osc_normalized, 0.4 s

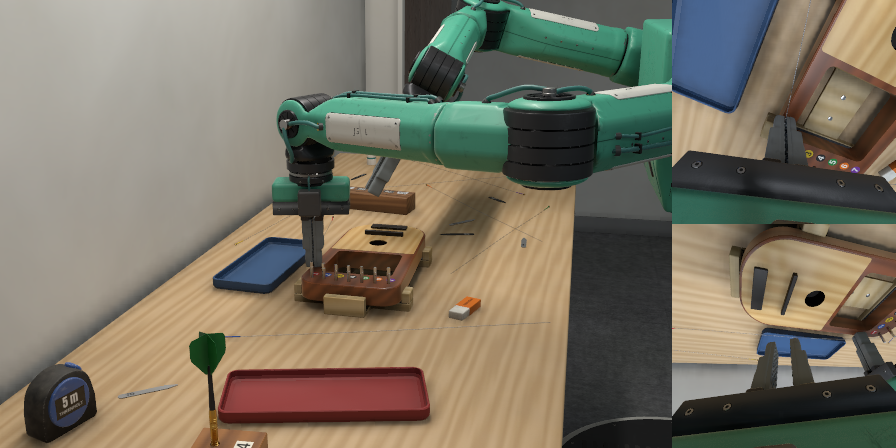R 592 221 124, 46 18 -87, -35 94 0, 16. L 652 397 56, -1 0 -100, -98 -18 1, 1. Base. Camera 340 1514 462, 23 -93 -29, -97 -23 -2

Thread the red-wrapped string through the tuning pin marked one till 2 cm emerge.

[0.000, 0.000, 0.000, 0.000, 0.000, 0.000, 0.72, -0.010, 0.052, 0.000, 0.000, 0.000, 0.000, 1.00, 0.000, 0.000, 0.000]
